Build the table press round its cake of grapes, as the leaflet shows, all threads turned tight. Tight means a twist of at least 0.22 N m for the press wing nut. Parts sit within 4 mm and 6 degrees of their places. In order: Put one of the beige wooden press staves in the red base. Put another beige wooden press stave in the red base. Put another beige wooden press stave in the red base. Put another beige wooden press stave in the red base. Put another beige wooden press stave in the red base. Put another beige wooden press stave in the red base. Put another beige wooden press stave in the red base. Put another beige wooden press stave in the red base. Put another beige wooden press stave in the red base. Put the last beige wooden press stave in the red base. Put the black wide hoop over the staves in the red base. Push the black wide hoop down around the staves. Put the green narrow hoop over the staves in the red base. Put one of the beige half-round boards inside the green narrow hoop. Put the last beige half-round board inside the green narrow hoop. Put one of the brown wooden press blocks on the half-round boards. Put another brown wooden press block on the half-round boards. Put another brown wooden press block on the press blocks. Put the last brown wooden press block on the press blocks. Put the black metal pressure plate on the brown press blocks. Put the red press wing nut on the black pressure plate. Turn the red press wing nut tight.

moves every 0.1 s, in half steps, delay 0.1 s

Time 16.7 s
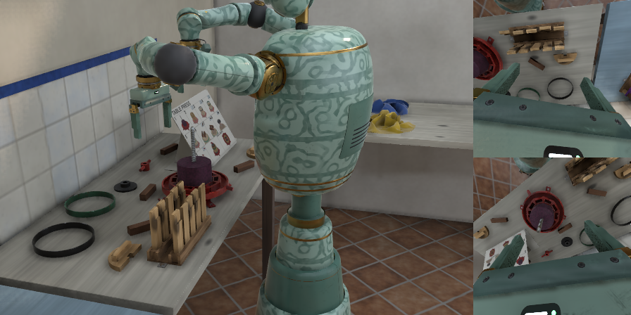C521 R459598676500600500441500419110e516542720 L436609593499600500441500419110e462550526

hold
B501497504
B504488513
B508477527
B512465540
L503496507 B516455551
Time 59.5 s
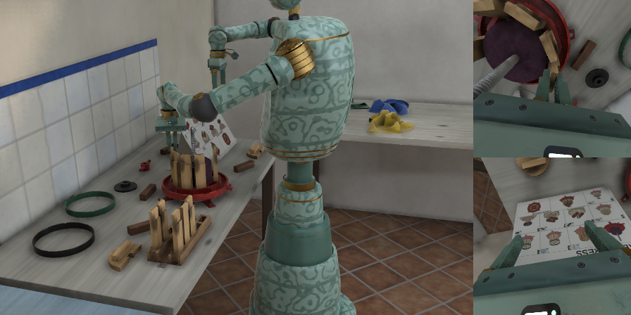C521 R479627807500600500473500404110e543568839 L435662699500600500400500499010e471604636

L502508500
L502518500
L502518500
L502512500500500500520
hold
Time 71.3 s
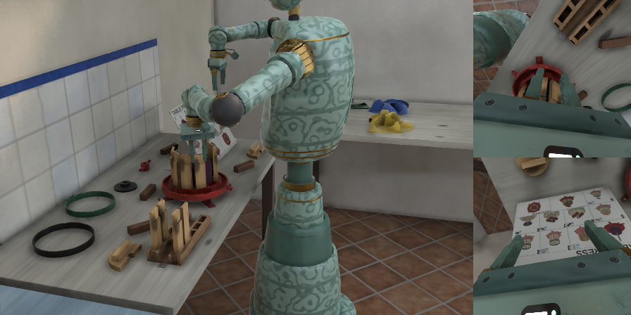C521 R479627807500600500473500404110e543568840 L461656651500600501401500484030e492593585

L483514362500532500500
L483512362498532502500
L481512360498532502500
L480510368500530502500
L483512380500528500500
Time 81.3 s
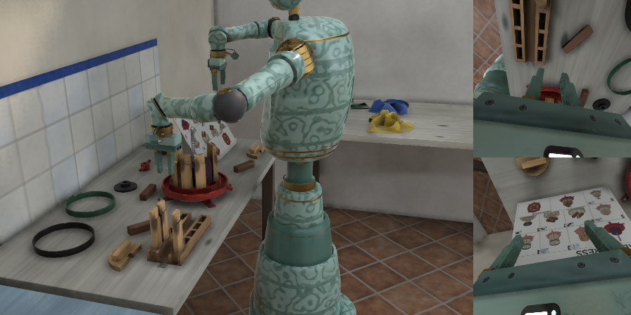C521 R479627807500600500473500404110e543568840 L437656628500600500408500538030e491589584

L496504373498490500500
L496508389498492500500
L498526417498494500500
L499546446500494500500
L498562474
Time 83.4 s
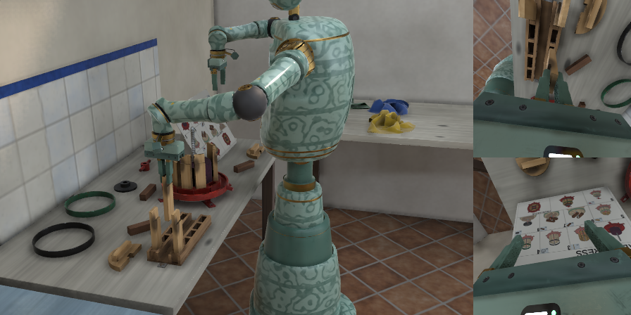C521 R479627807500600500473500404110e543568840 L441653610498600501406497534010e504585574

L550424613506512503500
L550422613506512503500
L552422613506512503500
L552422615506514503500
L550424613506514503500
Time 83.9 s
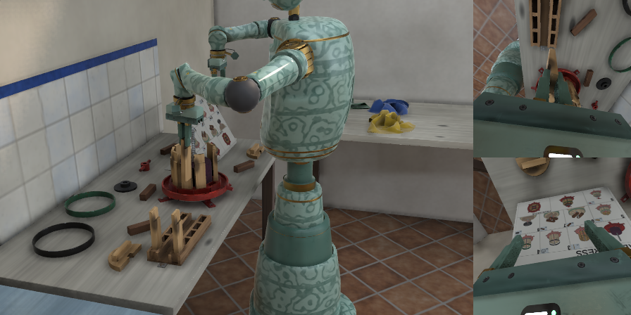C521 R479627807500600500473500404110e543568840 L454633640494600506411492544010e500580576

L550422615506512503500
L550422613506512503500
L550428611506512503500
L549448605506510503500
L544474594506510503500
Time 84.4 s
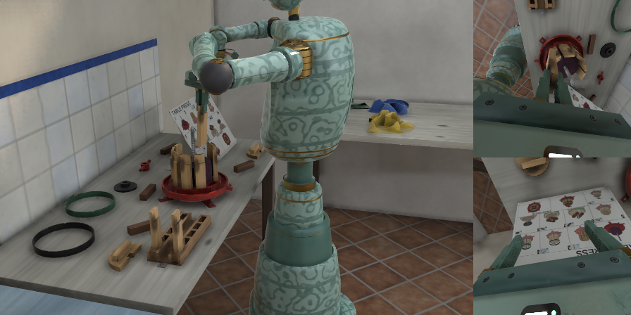C521 R479627807500600500473500404110e543568839 L467613669491599511416487553010e482571590

L533514575506508501500
L525554555504506500500
L515596532
L509624515502502500500
L504638504
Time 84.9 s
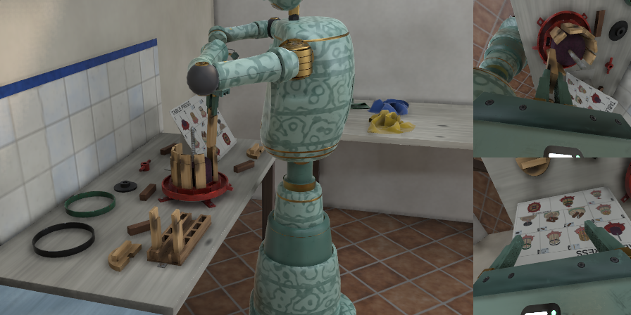C521 R479627807500600500473500404110e543568840 L474626684491599514419485557010e473575604

L502636500
L502616500
L502588500
L502558500
L502532498
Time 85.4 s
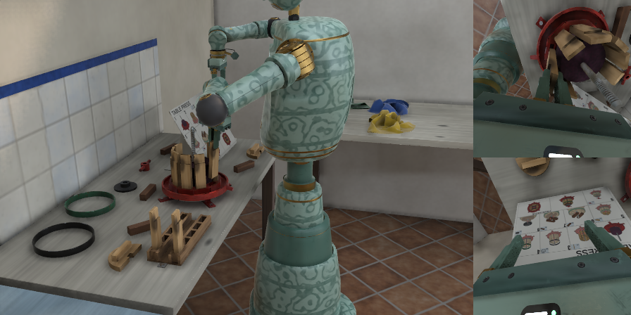C521 R479627807500600500473500404110e543568840 L474655685491599514420485557010e478598604

L500512498
hold
hold
L494506503502500500500
L488514505e508516501
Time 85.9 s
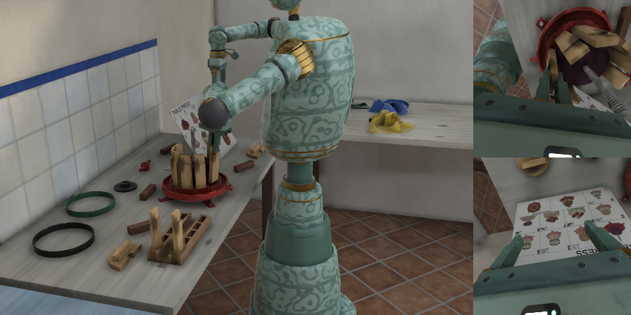C521 R479627807500600500473500404110e543568840 L474658685491599514420484557010e479600604

L490514503
L498508498500500502500
L503502492
L503500486
L498502498492500495500
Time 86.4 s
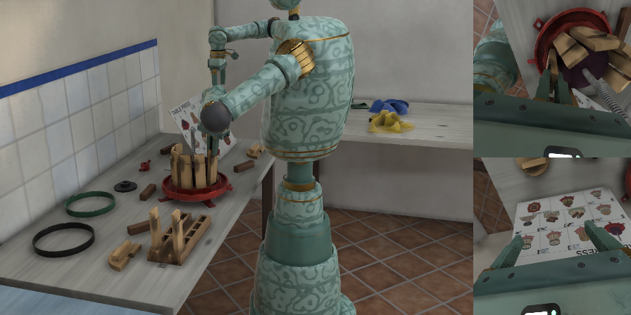C521 R479627807500600500473500404110e543568840 L472661684490598515420483557010e481603604

L491504513485500491500
L486508523479498488500
L486510523481498488500
L491506515489500493500
hold
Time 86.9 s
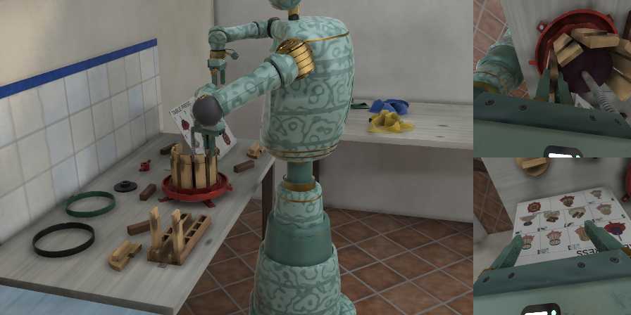C521 R479627807500600500473500404110e543568840 L470662688499600501418499558010e475601614

hold
hold
L500508502
L500518502
L500518500
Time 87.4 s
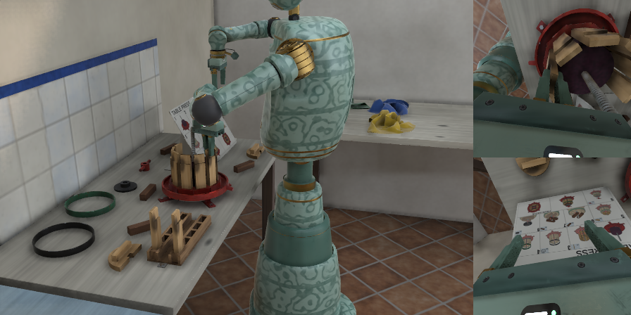C521 R479627807500600500473500404110e543568839 L469664689500600501419499558010e474601616

L500512500500500502520
hold
hold
hold
hold
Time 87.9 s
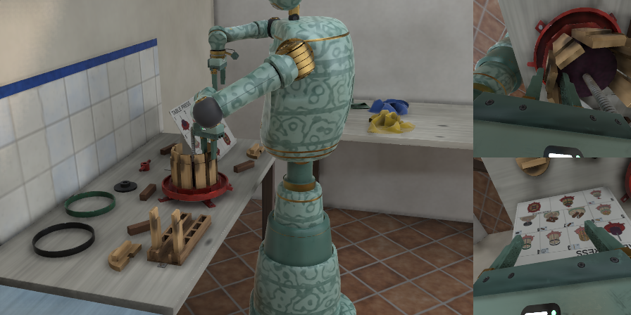C521 R479627807500600500473500404110e543568839 L469666689499600501419499558030e475603616

hold
hold
hold
hold
hold
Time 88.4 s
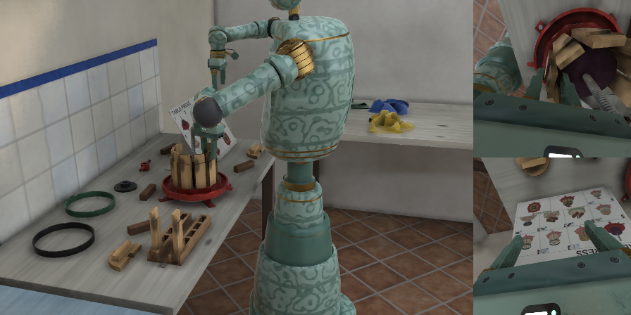C521 R479627807500600500473500404110e543568840 L469666689499600501419499558030e475603616

L500478500
L500456498
L499448494500494500500
L495454486500486500500
L489474469500470498500
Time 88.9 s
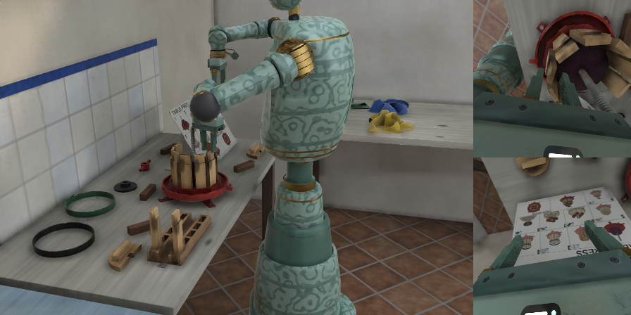C521 R479627807500600500473500404110e543568840 L469657688499600501417498556030e473598615

L482492450498454498500
L476500432498434500500
L471500419500422500500
L470500411500414500500
L470502411498414500500
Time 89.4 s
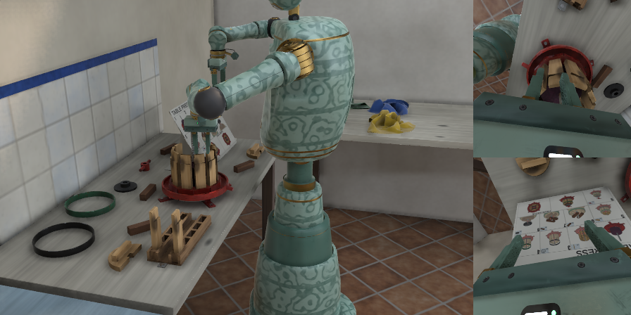C521 R479627807500600500473500404110e543568839 L463655672499600501400499505030e477592603

L468502411498414500500
L468502413500414500500
L468502413500414500500
L468502413498416498500
L468500413498416498500
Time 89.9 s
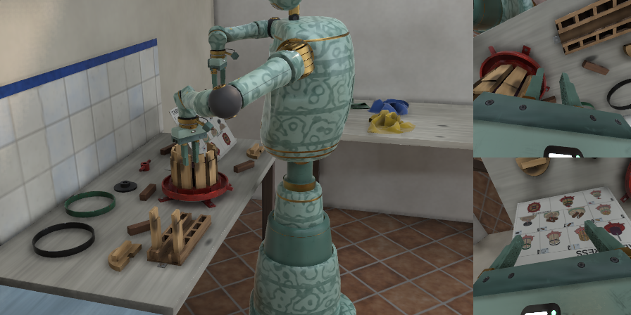C521 R479627807500600500473500404110e543568840 L455656648499600500426499432030e488587587

L468500411500414500500
L470500413500414502500
L468502411498414500500
L468502411498414500500
L466502411500414500500
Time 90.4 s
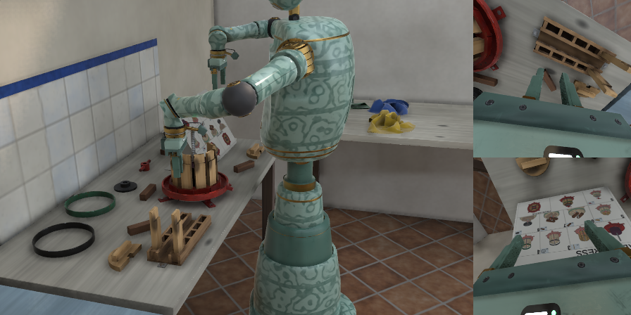C521 R479627807500600500473500404110e543568840 L446656624501600500496500400030e497583578

L466500411500414500500
L468500413500414500500
L468500413498414502500
L468502413498416500500
L471502419498424500500
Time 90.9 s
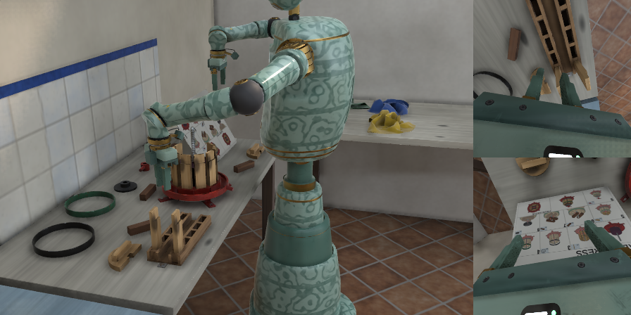C521 R479627807500600500473500404110e543568840 L438657601500600500569500428030e502581574

L475506427498430500500
L481522446498448502500
L487544465500464502500
L493560483500482502500
L499566494
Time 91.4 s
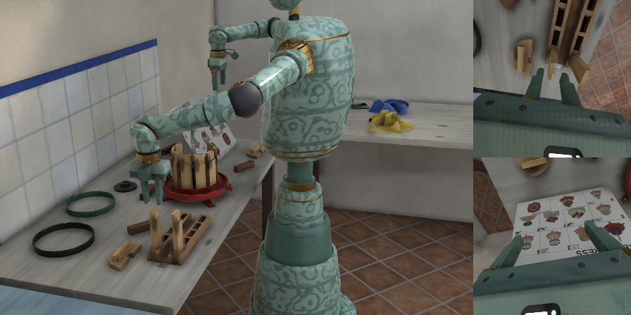C521 R479627807500600500473500404110e543568840 L433663586500600501595500470030e500583576

L500550500
L500528500500502500470
L500510500
hold
L502500500
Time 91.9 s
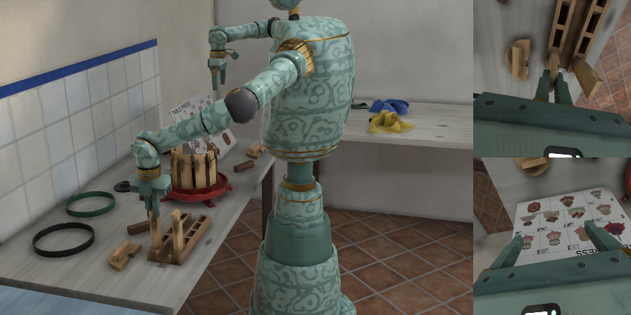C521 R479627807500600500473500404110e543568839 L432673586500600501595500470010e498588578

hold
hold
L500478500
L500456502
L501442508500506500500
L502442520500518500500
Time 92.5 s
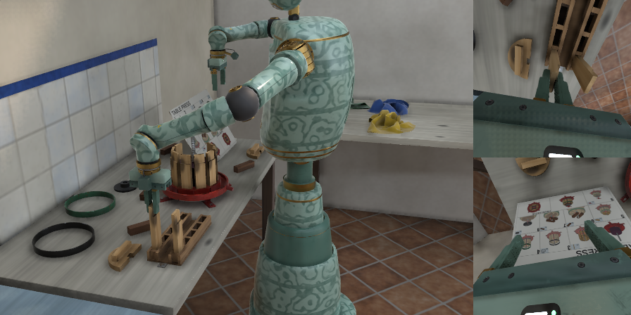C521 R479627807500600500473500404110e543568840 L432667586500600500595500469010e499586577

L504448543500536502500
L506454563502552502500
L509456581502568502500
L507448595502580502500
L507446601502584502500e481486510
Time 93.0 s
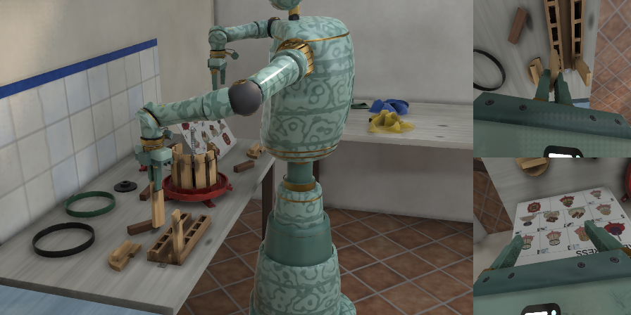C521 R479627807500600500473500404110e543568840 L434654601498600501572502431010e501582575

L509446601504586502500e472482516
L509446603504586502500e470488519
L509446601504584500500
L509444601504586500500
L511444601504586500500
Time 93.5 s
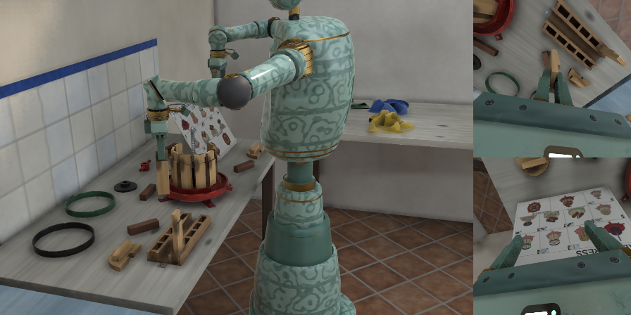C521 R479627807500600500473500404110e543568840 L435639628498600505503505400010e494579579

L511446601504584500500
L511446599504584500500
L509446599504584498500
L509446599504584498500
L511444599504584498500
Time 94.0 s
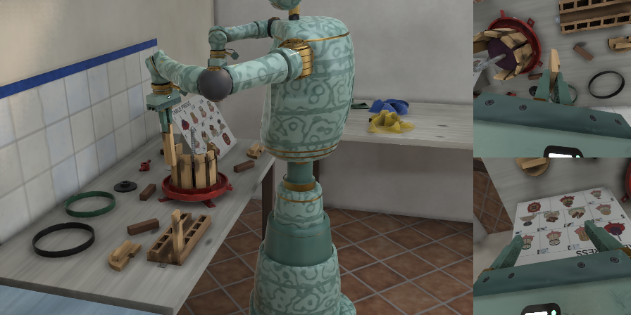C521 R479627807500600500473500404110e543568839 L438625655504600507432508428010e481576591

L511446599504584498500
L511446599504586498500
L509446597504586496500
L509444597502586496500
L509444599502584498500
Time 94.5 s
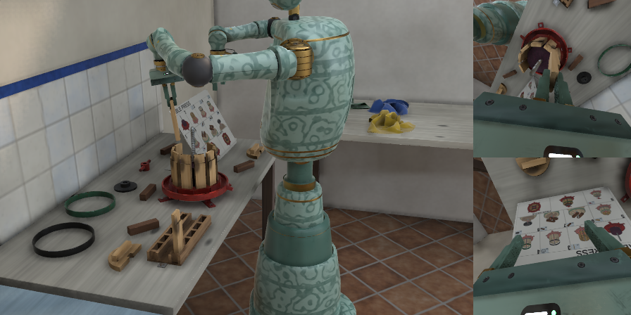C521 R479627807500600500473500404110e543568839 L441611681511599505401512498010e469570613

L511444597502584498500
L511446595500584496500
L509448595500584496500
L507454595500582498500e510456615
Re500496500 L506474587500576498500e517468604
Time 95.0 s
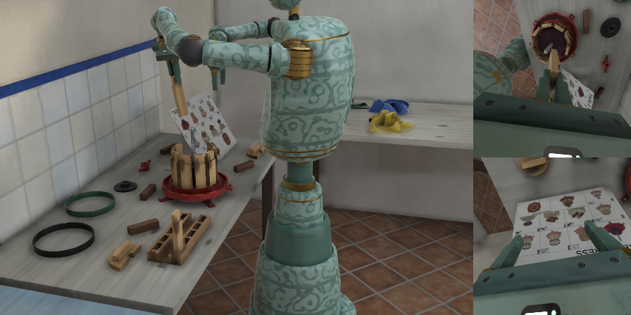C521 R479627807500600500473500404110e543568839 L443597707515599494428515568010e464561643

L505502573500564500500e518488590
L505546553500548500500e511530557
L501578536500534500500
L500610518502518500500
L501632506502506500500
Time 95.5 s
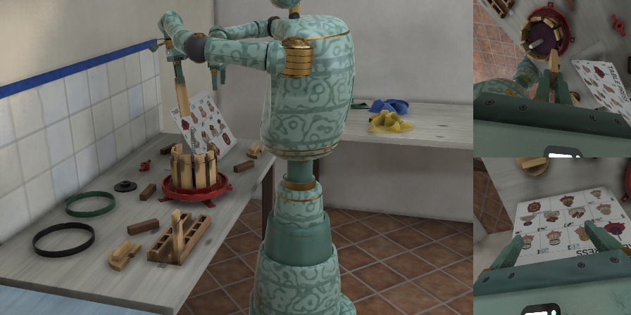C521 R479627807500600500473500404110e543567839 L444606722512598487467516593010e467562664

L500640500
L500636500
L502636500
L500630498
L500606498
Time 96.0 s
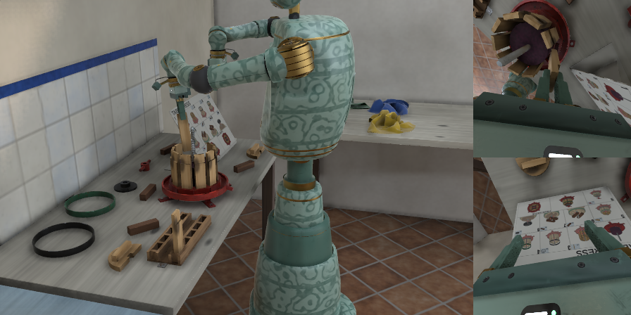C521 R479627807500600500473500404110e543567839 L444642723512598487469516594010e470588665

L500582498502500502500
L500552498
L500528498
L500510500e500512500
hold
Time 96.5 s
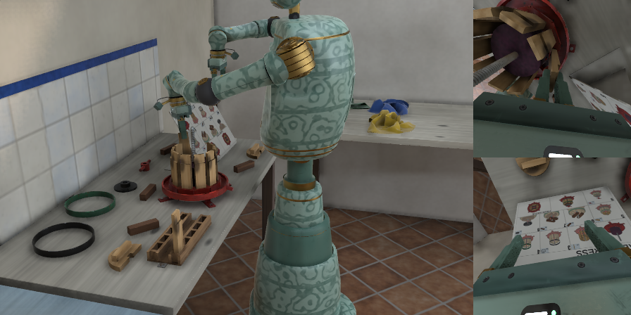C521 R479627807500600500473500404110e543567839 L444658723511599487469516594010e474599667

hold
hold
L509500495500500502500
L517502493
L513506493500500502500
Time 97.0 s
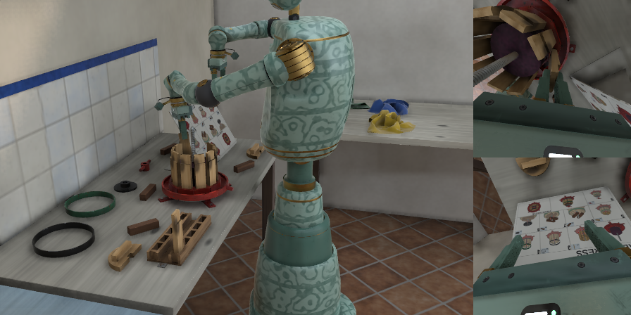C521 R479627807500600500473500404110e543568839 L445658722510599487469515594010e474600666

L506510497
L500510498
L500508500
L494502503
L489500505502500500500
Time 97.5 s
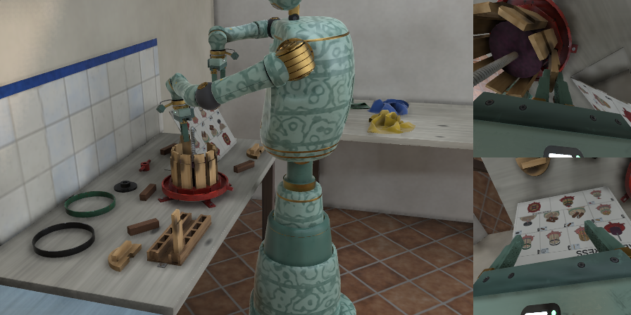C521 R479627807500600500473500404110e543568840 L446661722510599487468515594010e474602664

L496500498507500507500
L511504487513500511500
L520508480517502516500
L522512478519502516500
L515510485
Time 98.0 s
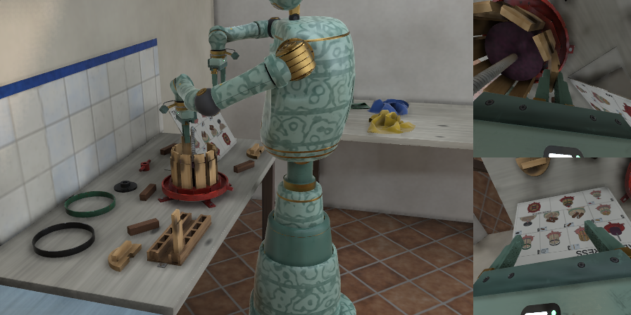C521 R479627807500600500473500404110e543568839 L448661720501600496468504595010e473605656

L507502495504500502500
hold
hold
L500508498
L502518498
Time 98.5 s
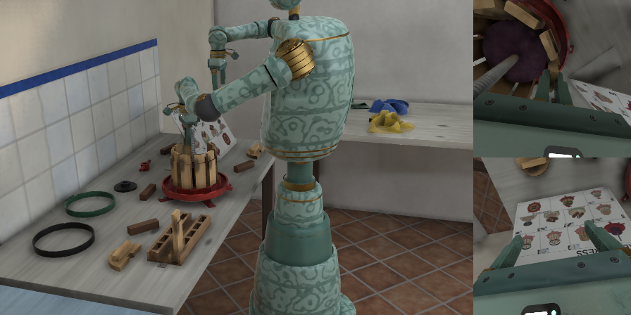C521 R479627807500600500473500404110e543568840 L449662718498600500468500595010e474608650

L502518498
L502512500500500500520
hold
hold
hold
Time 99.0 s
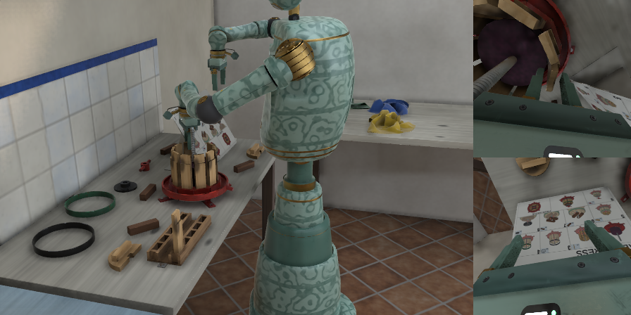C521 R479627807500600500473500404110e543568840 L449666718498600500468499595030e475610650

hold
hold
hold
hold
L500478498
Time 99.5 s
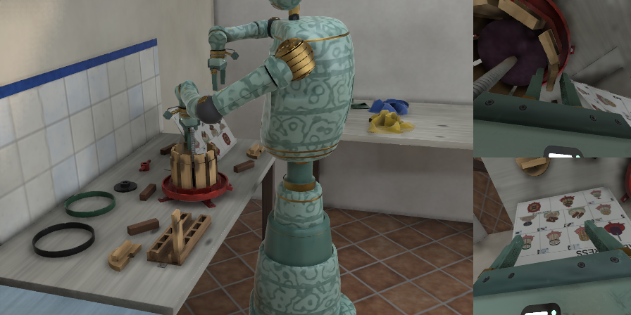C521 R479627807500600500473500404110e543568840 L449666718498600500468500595030e475610650

L500450498
L500416498
L501392494500498500500
L500384480500496500500
L502394458498492498500
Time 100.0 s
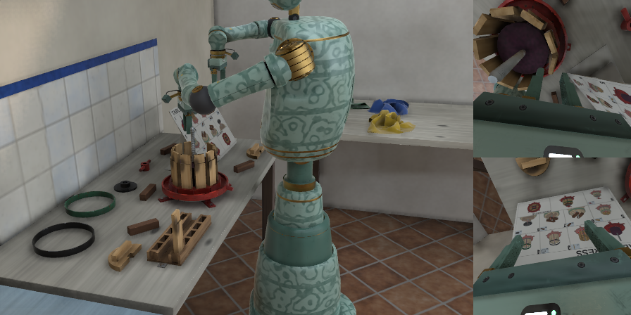C521 R479627807500600500473500404110e543568840 L449647717498600501468499595030e470601648

L501426428498486498500
L501458400500480498500
L501494376500476498500e513498385
L500518363498474498500
L503532362498472498500
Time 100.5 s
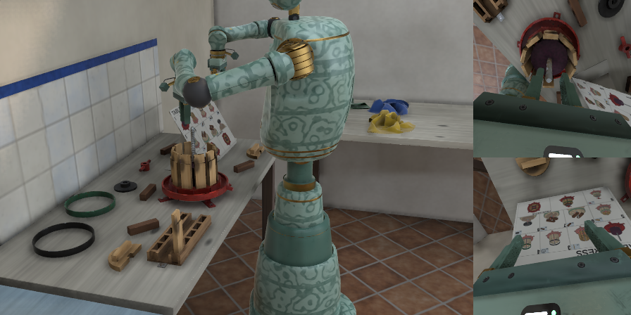C521 R479627807500600500473500404110e543568840 L449634694498600500453499588030e467590627

L503534360500472498500
L503534360500472496500
L501534357498472498500
L501534361498474498500e577508405
L501534361500472498500e582506413
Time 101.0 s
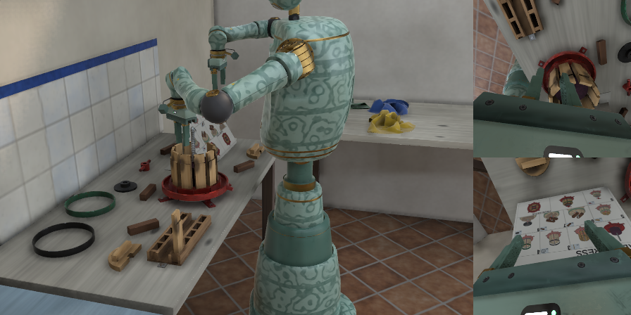C521 R479627807500600500473500404110e543568840 L449643657499600500432499574030e482593596

L501534361500472500500
L500532363498472500500
L501532361498472500500
L501532361500474500500
L501534361500474500500
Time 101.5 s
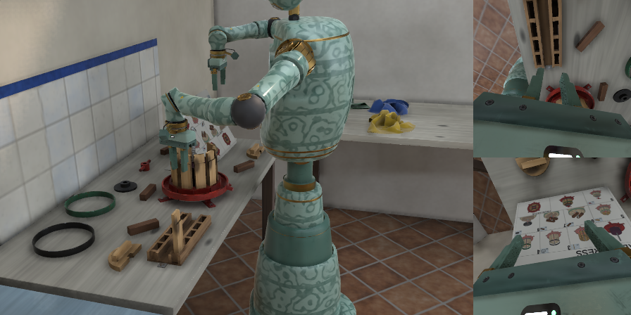C521 R479627807500600500473500404110e543568840 L449652620500600500416500554030e503591576

L500532365500474500500
L500532367498474500500
L499530379498476500500
L501530406500480500500
L500532436500486500500
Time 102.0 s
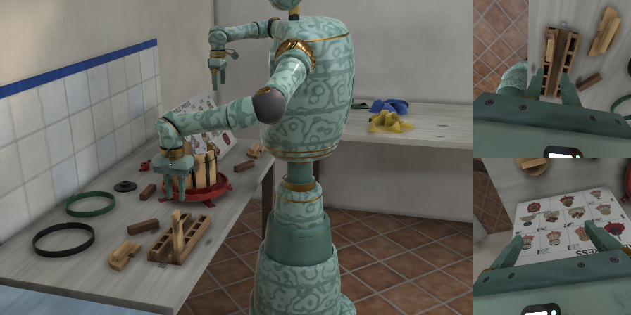C521 R479627807500600500473500404110e543568840 L449661586500600500406500534030e516586569

L501544468
L501556490
L500546502
L500528502500500502470
L500510502
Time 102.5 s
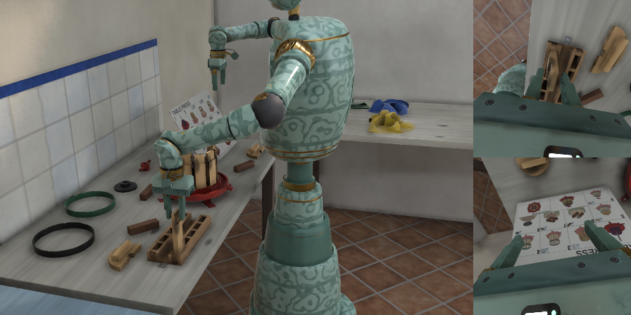C521 R479627807500600500473500404110e543568840 L449672580501600500405500530029e516590570

L502502500
hold
hold
hold
L502486500
L502466500
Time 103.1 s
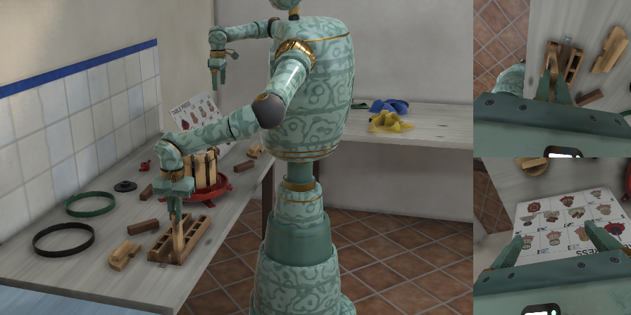C521 R479627807500600500473500404110e543568840 L449672580500600501405500530010e516590570

L500444500
L500432500
L500438500
L500452500
L500470500
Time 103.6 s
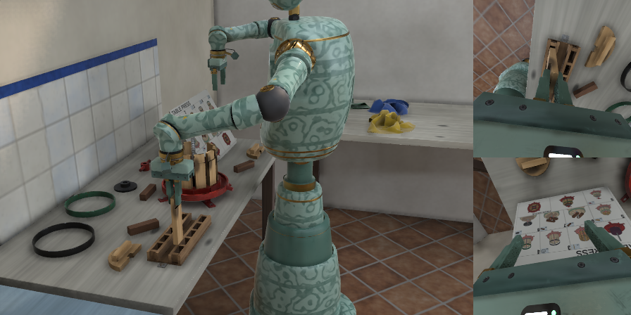C521 R479627807500600500473500404110e543568840 L449658580500600500405499530010e518584568

L500482500
hold
hold
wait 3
B499502494
B499507485
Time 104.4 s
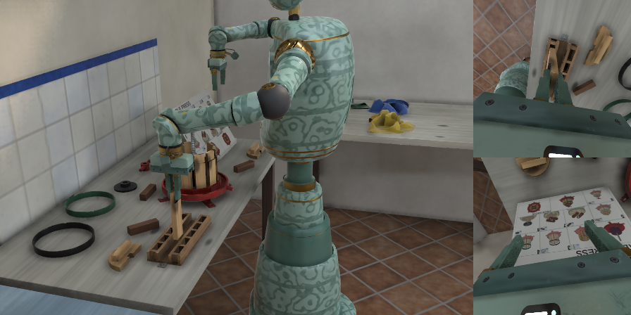C521 R479627807500600500473500404110e543568840 L449655580500600501405500530010e519583567

B498512473
B497516462
B496520452
B496524444
B496528436
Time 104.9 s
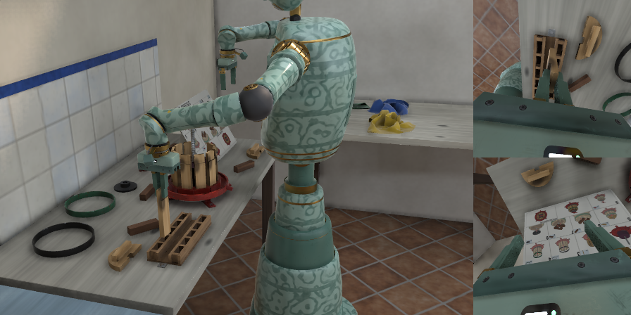C521 R492627808500600500462500407110e559568833 L437655586500600501408500540010e505583565

B495531429
B495533424
B495534421
B495536417
B495535419
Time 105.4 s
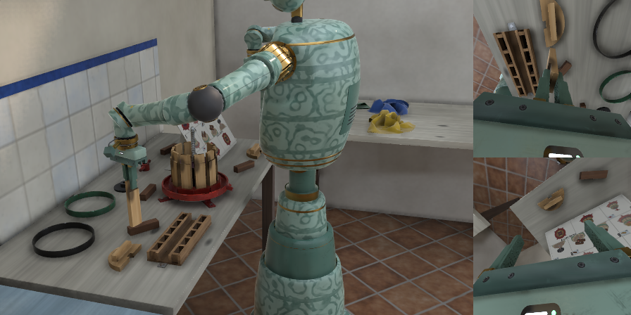C521 R522627804500600500440500420110e594568811 L412655604500600501422500563010e472583567

B495535419
B495533423
L500498500 B495532427
B496529433
B496525441
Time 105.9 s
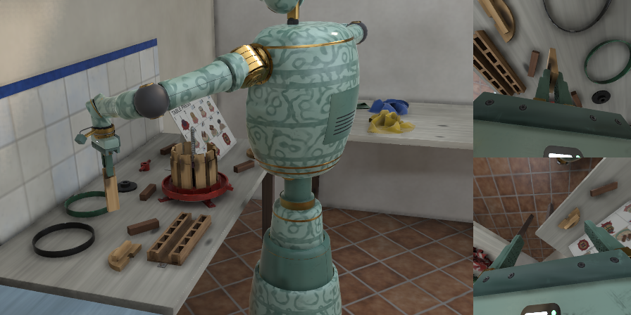C521 R553627791500600500419500441110e623568778 L390655631500600501443500582010e437583578

B496522449
B497518460
B498513470
B498508482
B499503492
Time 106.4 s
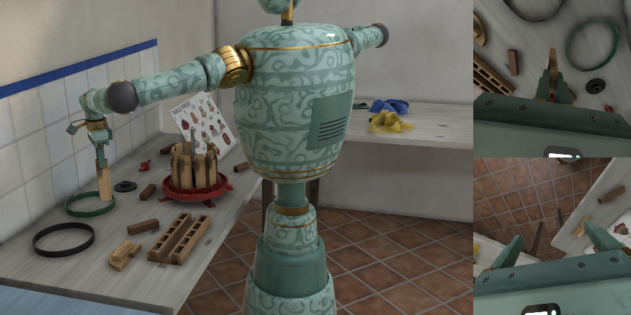C521 R569627779500600500410500456110e636568754 L381655650500600501458500591010e418583590

hold
hold
hold
hold
hold
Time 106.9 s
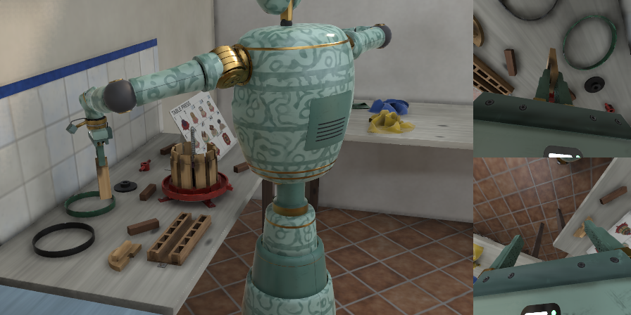C521 R570627779500600500410500457110e637568752 L381655651500600501459500591010e417583591

hold
hold
L515490513500488500500
L533478526503474500500
L557464548503456500500
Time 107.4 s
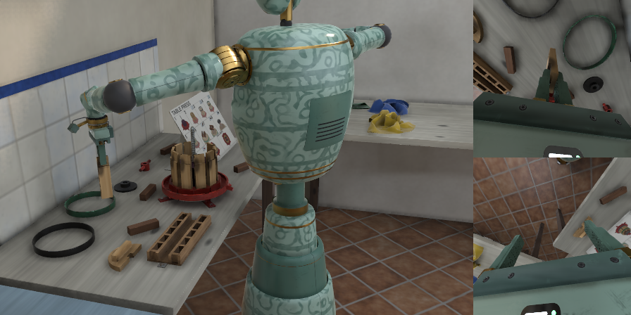C521 R570627779500600500410500457110e637568752 L382654653500600501454499589010e417583591

L573452563503440500500
L586446576504430502500
L592442580504424502500
L595440583504420502500
L595440583503420503500
